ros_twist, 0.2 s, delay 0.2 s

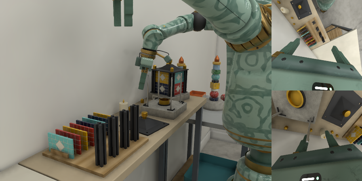R 493 57 133, 17 11 -98, -53 85 0, 56. L 360 360 388, 0 0 -100, -78 62 0, 110. Base. Camera -83 943 379, 55 -80 -25, -83 -56 0

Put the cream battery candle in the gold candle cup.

right_twist: {linear: {x: 0.073, y: 0.094, z: -0.079}, angular: {x: 0.03, y: -0.08, z: -0.06}}
right_gripper: {position: 0.056}
left_twist: {linear: {x: 0.000, y: 0.000, z: 0.000}, angular: {x: 0.00, y: 0.00, z: 0.00}}
left_gripper: {position: 0.110}
cmd_vel: {linear: {x: 0.000, y: 0.000}, angular: {z: 0.00}}
